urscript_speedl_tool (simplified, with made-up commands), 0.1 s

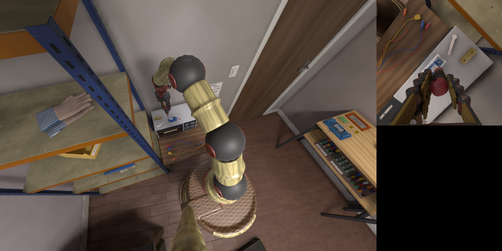R -171 800 592, 0 100 -1, -88 0 47, 29. Base. Camera 1003, 0 88 48, 100 0 0

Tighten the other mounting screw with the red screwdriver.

speedl(in_tool([0.006, 0.002, 0.001, -0.03, -0.04, 2.14]), a=5)
rq_move(216)
set_base([0.000, 0.000, 0.00])
